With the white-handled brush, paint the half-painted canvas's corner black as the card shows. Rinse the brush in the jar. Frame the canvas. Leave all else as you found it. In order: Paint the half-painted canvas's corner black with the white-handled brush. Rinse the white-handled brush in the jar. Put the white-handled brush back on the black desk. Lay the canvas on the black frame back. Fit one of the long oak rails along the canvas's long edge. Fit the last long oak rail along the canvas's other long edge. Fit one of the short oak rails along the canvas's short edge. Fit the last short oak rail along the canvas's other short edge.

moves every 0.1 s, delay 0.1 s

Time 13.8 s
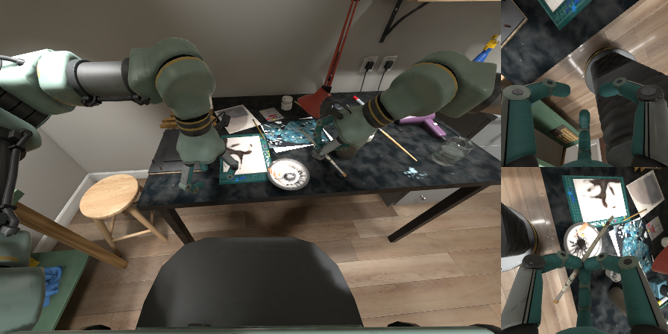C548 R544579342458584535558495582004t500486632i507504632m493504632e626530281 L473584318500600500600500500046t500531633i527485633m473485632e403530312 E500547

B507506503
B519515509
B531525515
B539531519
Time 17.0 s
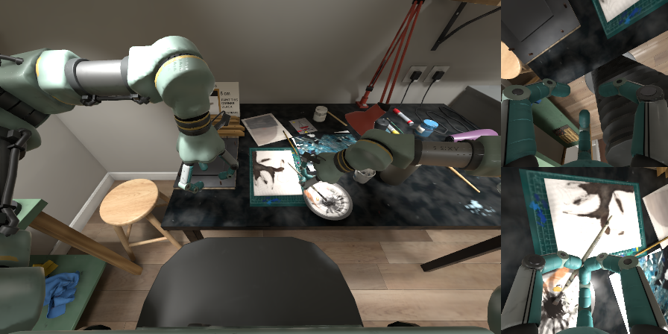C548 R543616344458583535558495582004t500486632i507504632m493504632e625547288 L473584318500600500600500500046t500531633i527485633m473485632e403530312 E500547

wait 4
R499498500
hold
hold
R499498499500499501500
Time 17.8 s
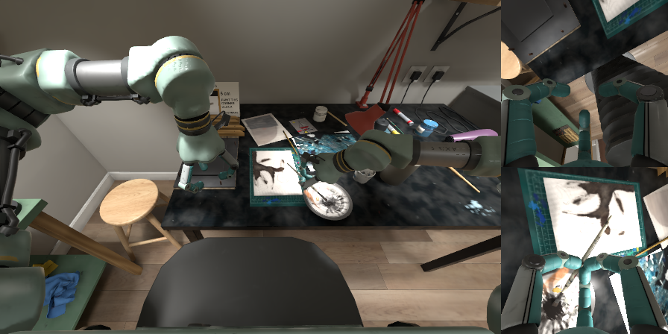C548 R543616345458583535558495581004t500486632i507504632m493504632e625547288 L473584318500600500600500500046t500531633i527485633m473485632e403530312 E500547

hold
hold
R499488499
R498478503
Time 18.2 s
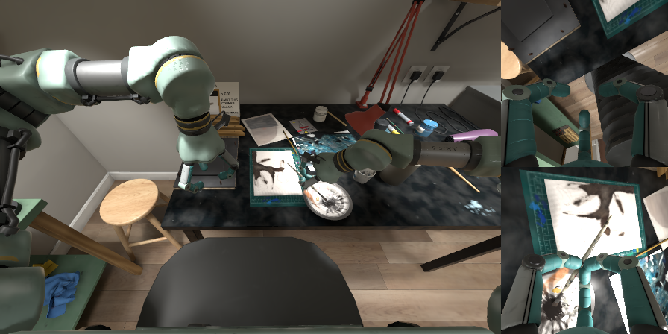C548 R542616344457583535557495582004t500486632i507504632m493504632e625547288 L473584318500600500600500500046t500531633i527485633m473485632e403530312 E500547

R491475519
R484482537
R478490552501500500500
R476495558
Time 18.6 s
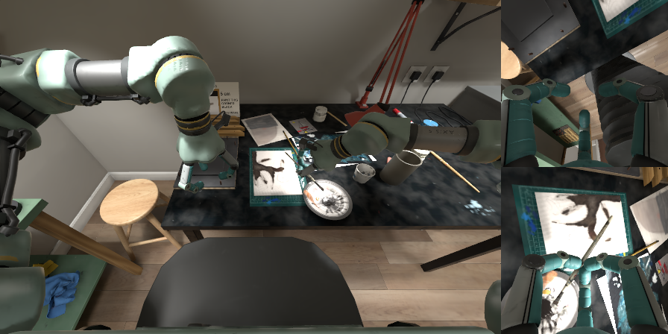C548 R539609353457583535557495582004t500486632i507504632m493505632e622544291 L473584318500600500600500500046t500531633i527485633m473485632e403530313 E500547

R476498559
R476498558e457503537
R477499558501501501500e455505535
R476498558
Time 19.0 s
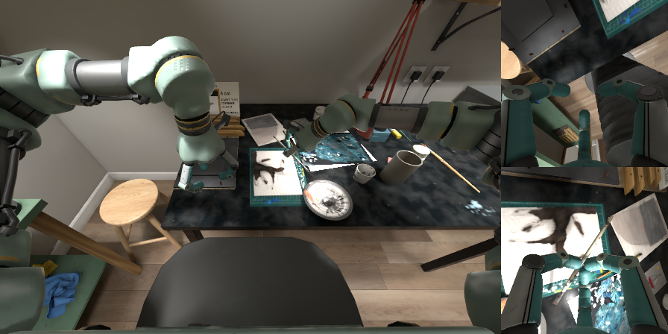C548 R531609374456583535557495582004t500486632i507504632m493505632e609544304 L473584318500600500600500500046t500531633i527485633m473485632e403530312 E500547

R476499558
R478501555
R484509541
R491516523
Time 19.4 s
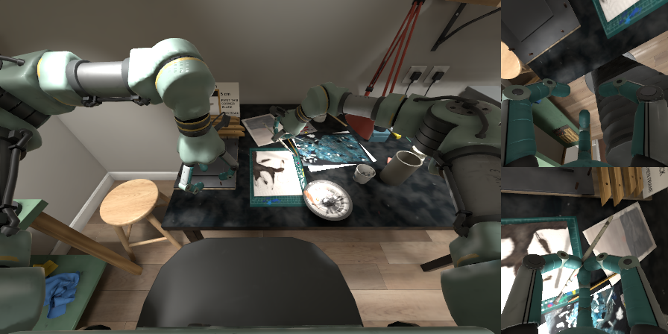C548 R523610395456582536557496582004t500486632i507504632m493505632e592548316 L473584318500600500600500500046t500531633i527485633m473485632e403530312 E500547

R496517509
R496511503
R486505500
R474501498
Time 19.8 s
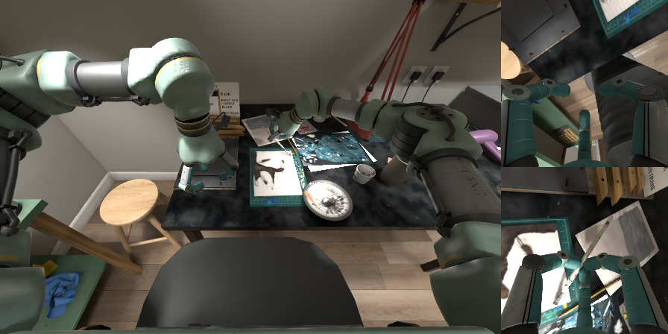C548 R521615399456582536558495582004t500486632i507504632m493505632e584553319 L473584317500600500600500500046t500531633i527485633m473485632e403530312 E500547

R465500497
R463499497
R462498497
R465498498
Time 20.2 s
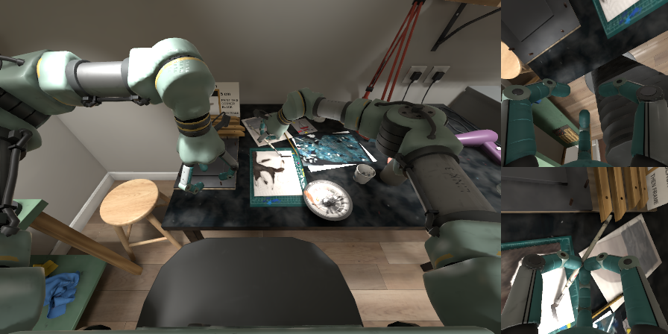C548 R509616399456582536558495582004t500486632i507504632m493505632e577553321 L473584318500600500600500500046t500531633i527485633m473485632e403530312 E500547

R476498501
R490498503
R510498504
R525498502
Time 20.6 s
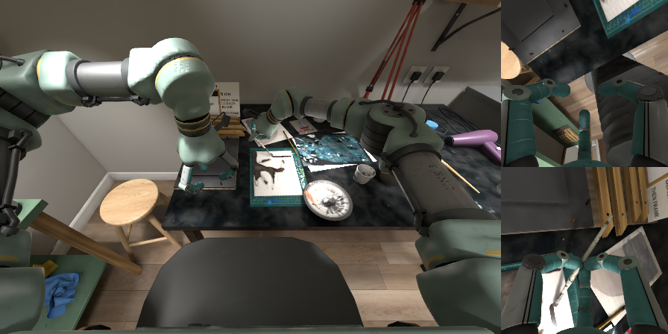C548 R502616400456582536558495581004t500486632i507504632m493504632e570553323 L473584318500600500600500500046t500531633i527485633m473485632e404530312 E500547

R536499501
R538499499
R538499499
R535499499
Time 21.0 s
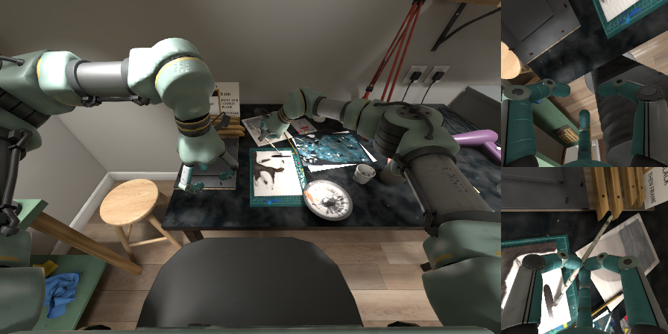C548 R513616401456582536558495581004t500486632i507504632m493505632e576554321 L473584318500600500600500500046t500531633i527485633m473485632e403530312 E500547

R524499502
R510499504
R490498503
R474498500
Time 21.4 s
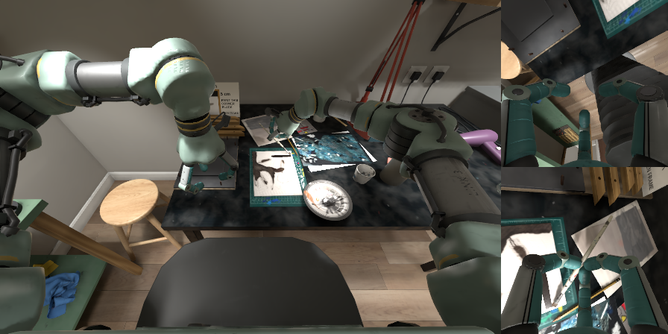C548 R521616402456582536558495581004t500486632i507504632m493505632e582554320 L473584318500600500600500500046t500531633i527485633m473485632e403530312 E500547

R464498498
R462498497
R462498497
R465498498
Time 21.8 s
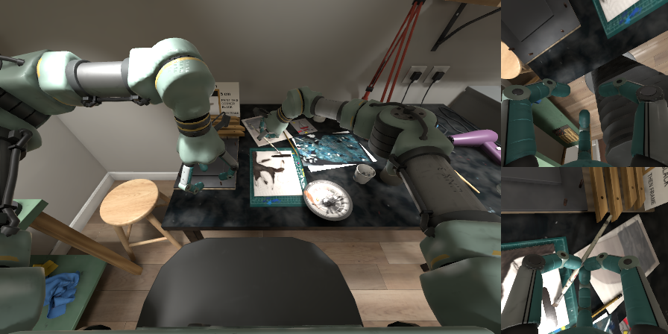C548 R509616402456582536558495582004t500486632i507504632m493505632e575554322 L473584318500600500600500500046t500531633i527485633m473485632e403530312 E500547

R476498500
R490499502
R510499503
R525498501
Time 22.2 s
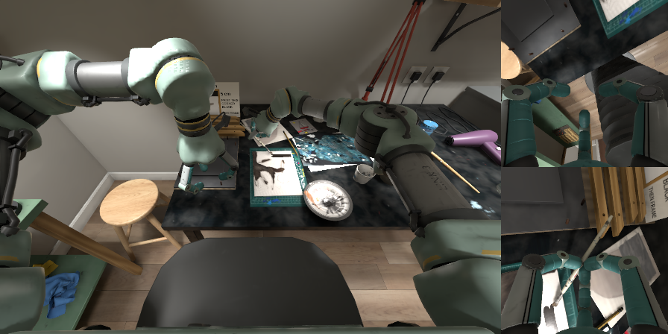C548 R501616403456582536558495581004t500486632i507504632m493505632e567554324 L473584318500600500600500500046t500531633i527485633m473485632e404530312 E500547

R536498500
R539498499
R538499500
R535499500
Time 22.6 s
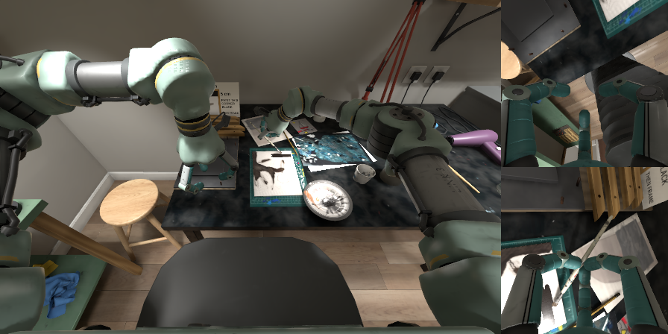C548 R513616403456582536558495581004t500486632i507504632m493505632e574555322 L473584317500600500600500500046t500531633i527485633m473485632e403530312 E500547

R524499501
R510498502
R490498502
R474498500
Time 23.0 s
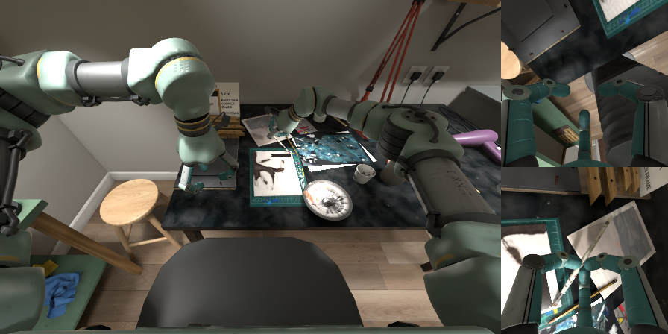C548 R521616404456582536558495581004t500486632i507504632m493505632e579555321 L473584318500600500600500500046t500531633i527485633m473485632e403530312 E500547

R464499498
R462499497
R463498497
R465498497
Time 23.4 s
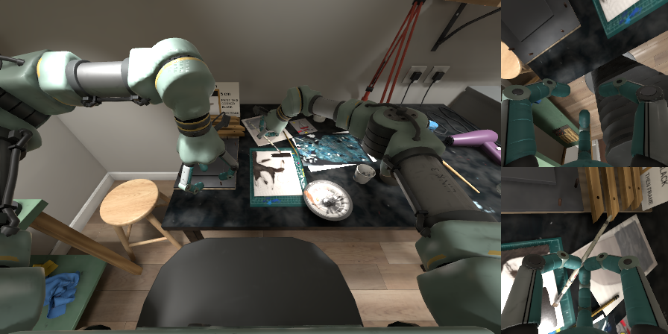C548 R509616404456582536558495581004t500486632i507504632m493505632e572555323 L473584318500600500600500500046t500531633i527485633m473485632e403530312 E500547

R476498499
R490499501
R511499502
R527499501
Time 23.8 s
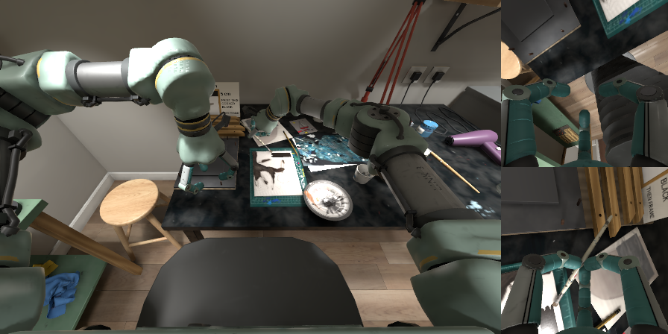C548 R501616405456582536558495581004t500486632i507504632m493505632e565555324 L473584317500600500600500500046t500531633i527485633m473485632e404530312 E500547

R538498500
R540498499
R540498499
R537497499
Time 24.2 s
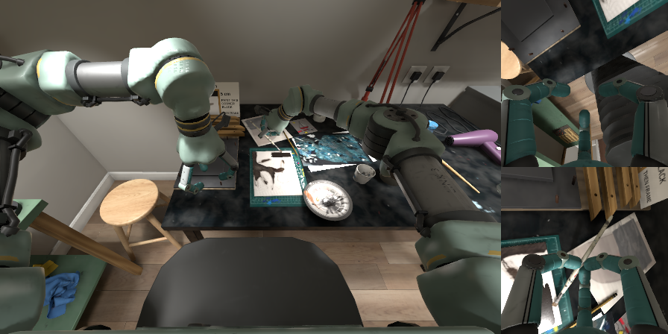C548 R513616405456582536558495581004t500486632i507504632m493505632e572556323 L473584317500600500600500500046t500531633i527485633m473485632e403530312 E500547

R526487498
R514478494
R510476478
R514482460e543479483
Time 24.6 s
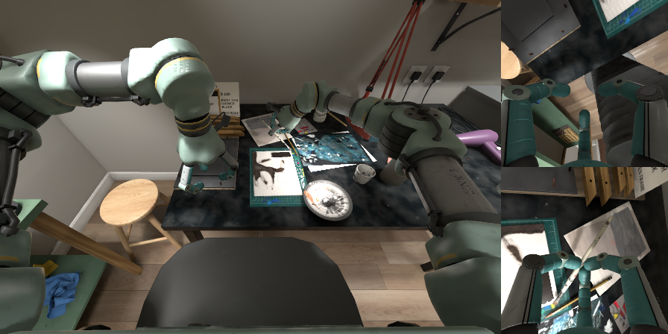C548 R522611405456582536558495581004t500486632i507504632m493505632e579554320 L473584317500600500600500500046t500531633i527485633m473485632e403530312 E500547

R519490444
R522495437
R522498434
R521499434
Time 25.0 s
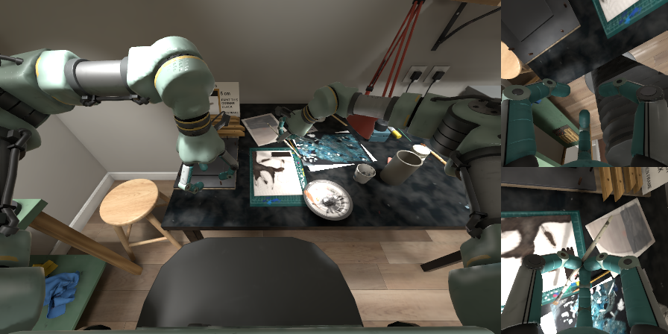C548 R529608386456582537558494581004t500486632i507504632m493505632e597546313 L473584318500600500600500500046t500531633i527485633m473485632e403530312 E500547

R521499434
R521499434
R521499434
R521500436
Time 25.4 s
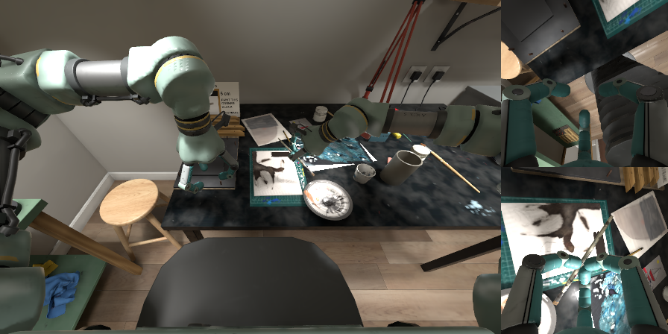C548 R537608363456582537558494581004t500486632i507504632m493505632e614543300 L473584318500600500600500500046t500531633i527485633m473485632e403530312 E500547

R517509446
R512521460
R505525477
R501518490
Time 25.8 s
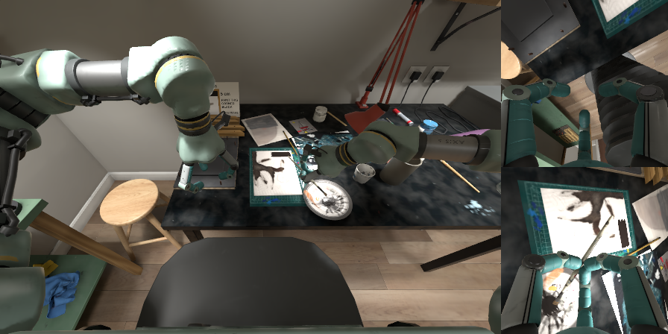C548 R543612346456582537558495581004t500486632i507504632m493505632e625546288 L473584318500600500600500500046t500531633i527485633m473485632e403530313 E500547

R499509498
R498503499
hold
hold
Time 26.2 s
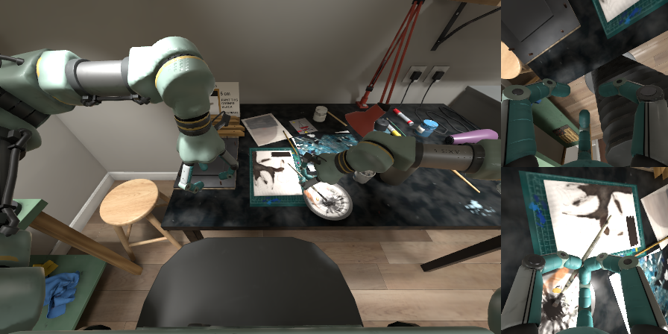C548 R543616344456582536558495581004t500486632i507504632m493505632e626548287 L473584318500600500600500500046t500531633i527485633m473485632e403530312 E500547

hold
R499488500e499492501
R498478503e499486501
R492475518e489485513
R485481535500500501500e479488525
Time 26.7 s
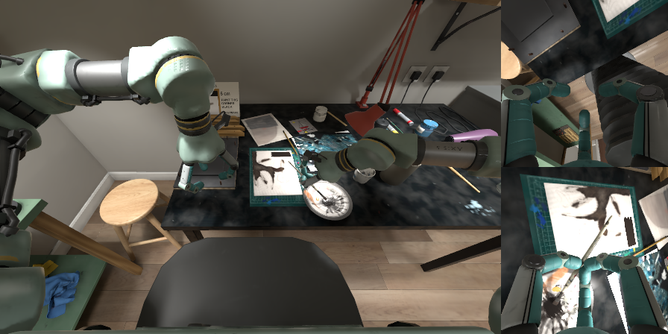C548 R542613345456582536558495581004t500486632i507504632m493505632e626546287 L473584318500600500600500500046t500531633i527485633m473485632e403530312 E500547

R480489550e470494535
R478495555
R477498557
R477499556
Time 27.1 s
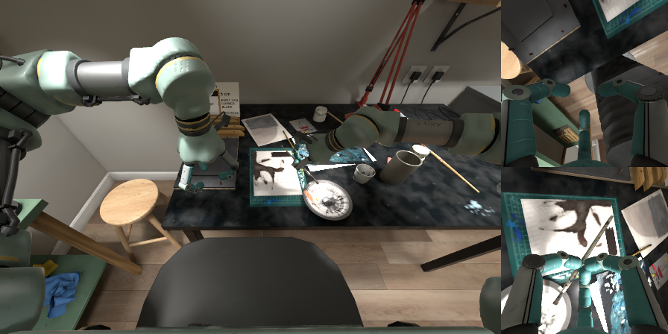C548 R537609360455582536558496582004t500486632i507504632m493505632e617543297 L473584318500600500600500500046t500531633i527485633m473485632e403530312 E500547

R477499556
R478499556
R478499556
R479501553501501501500
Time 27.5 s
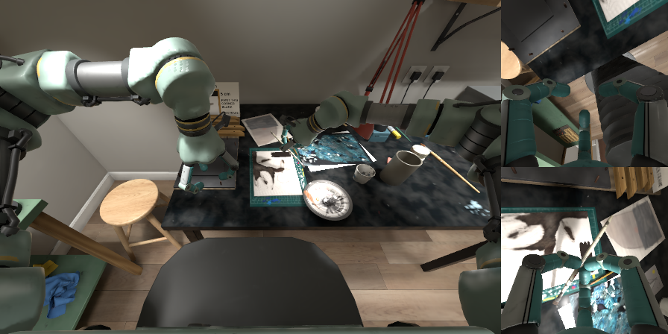C548 R529609380455582536558496582004t500486632i507504632m493505632e603546309 L473584318500600500600500500046t500531633i527485633m473485632e403530312 E500547

R484509538
R491516522
R496517508
R498511503
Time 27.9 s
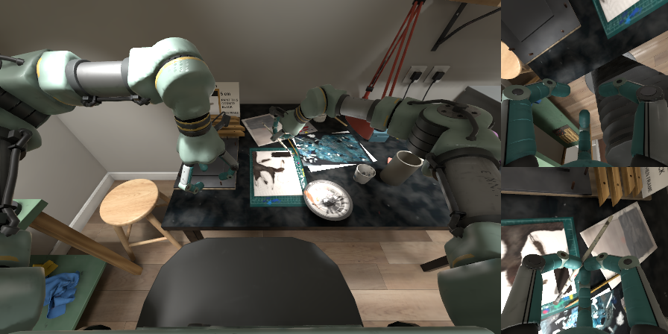C548 R523612395454582536558497581004t500486632i507504632m493505632e590551317 L473584317500600500600500500046t500531633i527485633m473485632e404530312 E500547

R499505501
R500501502
R500499509501500500500
R499499518
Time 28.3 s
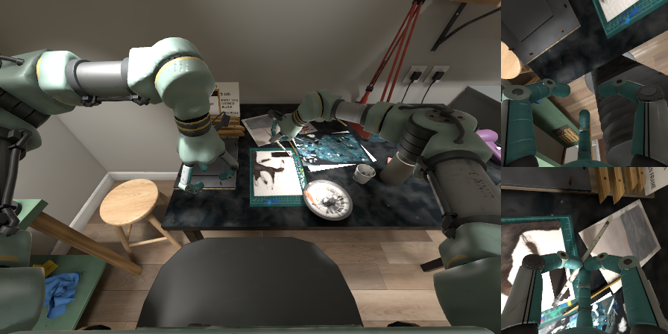C548 R522615397455581537558496581004t500486632i507504632m493505632e588553318 L473584318500600500600500500046t500531633i527485633m473485632e403530312 E500547

R499499525
R498499526
R499498518
R497498509
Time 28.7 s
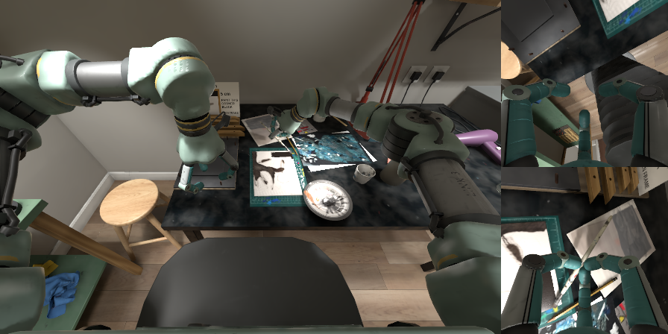C548 R522616405454581537558496581004t500486632i507504632m493505632e580556320 L473584318500600500600500500046t500531633i527485633m473485632e403530312 E500547

R487498501
R474498498
R464498497
R461498497
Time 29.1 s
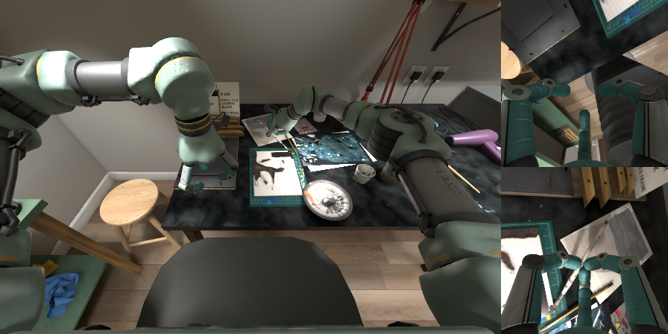C548 R518616408454581537558496581004t500486632i507504633m493505632e574556322 L473584317500600500600500500046t500531633i527485633m473485632e403530312 E500547

R461498497
R464499498
R474498498
R486499496
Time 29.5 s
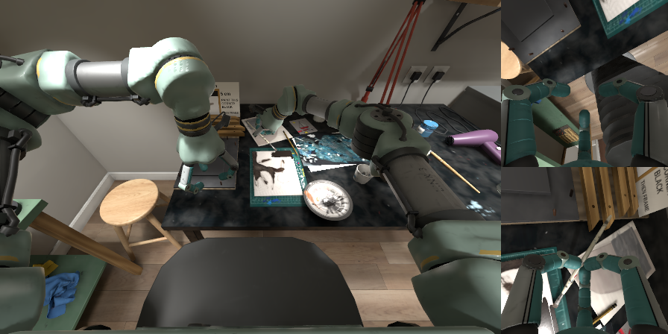C548 R505615407455581537558496581004t500486632i507504633m493505632e565556324 L473584317500600500600500500046t500531633i527485633m473485632e404530312 E500547

R496498488500500500500
R500498478
R502498471
R502499470
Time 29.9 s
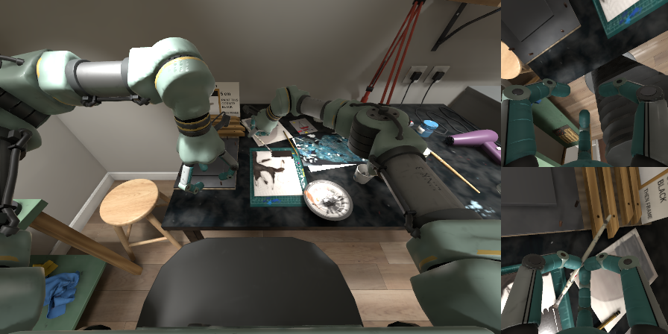C548 R501615405455581537558496581004t500486632i507504633m493505632e566555324 L473584317500600500600500500046t500531633i527485633m473485632e404530312 E500547

R501498477
R503499487
R514499495
R527499498
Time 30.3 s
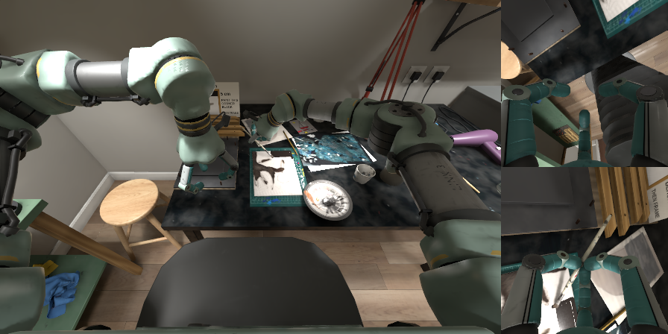C548 R501615397455581537558495581004t500486632i507504633m493505632e573552322 L473584318500600500600500500046t500531633i527485633m473485632e403530312 E500547

R537499499
R540498499
R540498500
R536498502
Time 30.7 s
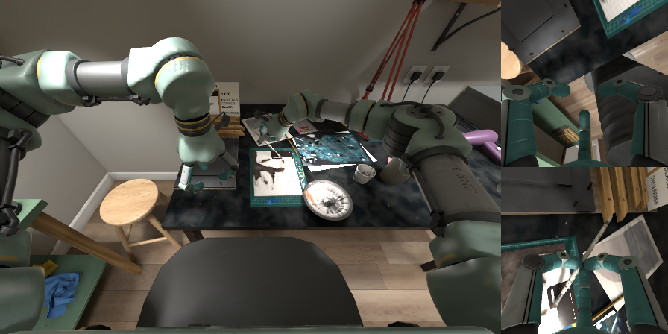C548 R512616396455581537558495581004t500486632i507504633m493505632e582553320 L473584318500600500600500500046t500531633i527485633m473485632e403530312 E500547

R522499510
R507499519
R498499525
R495498524
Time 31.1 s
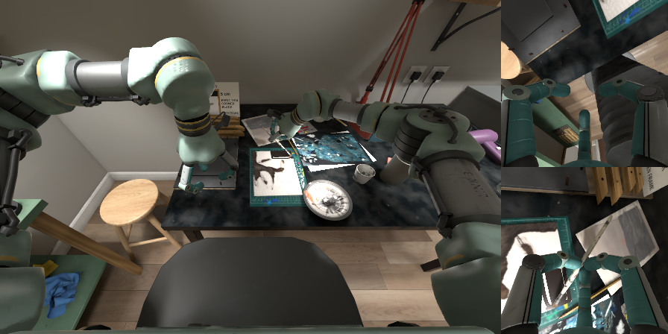C548 R521616400455581537558496581004t500486632i507504633m493505632e584554319 L473584318500600500600500500046t500531633i527485633m473485632e403530312 E500547

R487498515
R476498504
R467499498
R464499497
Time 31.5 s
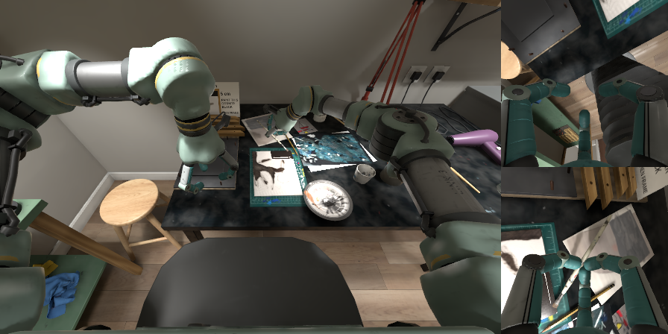C548 R517615406454581536558496581004t500486632i507504633m493505632e575556322 L473584317500600500600500500046t500531633i527485633m473485632e403530312 E500547

R463498497
R465498496
R477498489
R491499482e507493499
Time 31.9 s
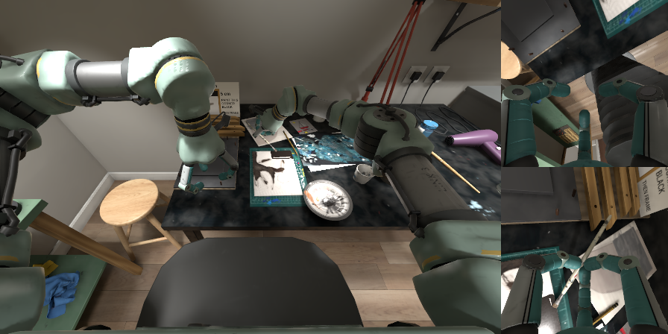C548 R505615406455581537558496581004t500486632i507504633m493505632e566556324 L473584317500600500600500500046t500531633i527485633m473485632e403530312 E500547

R501498476
R504498474
R513498482
R524499492
